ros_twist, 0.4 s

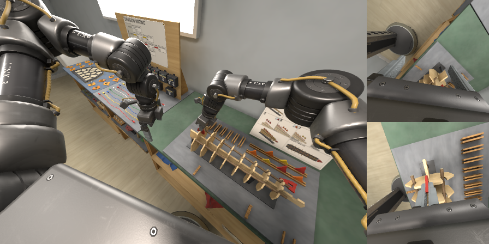R 552 78 225, 6 16 -99, 94 -34 0, 5. L 401 261 323, 0 0 -100, 99 16 0, 110. Base. Camera 125 28 730, 63 23 -74, 34 -94 0

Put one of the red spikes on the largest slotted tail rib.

right_twist: {linear: {x: -0.002, y: 0.000, z: -0.007}, angular: {x: 0.00, y: 0.00, z: 0.00}}
right_gripper: {position: 0.000}
left_twist: {linear: {x: 0.000, y: 0.000, z: 0.000}, angular: {x: 0.00, y: 0.00, z: 0.00}}
left_gripper: {position: 0.110}
cmd_vel: {linear: {x: 0.000, y: 0.000}, angular: {z: 0.000}}
